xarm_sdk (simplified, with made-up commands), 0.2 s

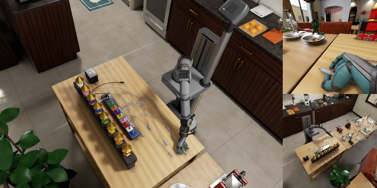R 420 481 0, -3 69 -73, 100 -2 -6, 13, tips 14 21 90, 14 57 91, 5 37 63. Base. Camera 1067 743 1444, -38 -46 -80, -81 58 5
arm.set_servo_cartesian([419.9, 481.2, 0.4, -175.2, -43.2, 85.7])
arm.set_gripper_position(133)
arm.move_thumb(13.9, 21.4, 90.4)
arm.move_index(14.3, 56.8, 91.4)
arm.move_middle(5.4, 36.5, 62.7)
base.move(0.0, 0.0, 0.0)

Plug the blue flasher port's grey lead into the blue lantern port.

arm.set_servo_cartesian([419.3, 481.3, -1.0, -175.0, -43.1, 85.6])
arm.set_gripper_position(95)
arm.move_thumb(14.4, 24.4, 90.4)
arm.move_index(14.8, 52.8, 91.4)
arm.move_middle(5.5, 36.5, 62.9)
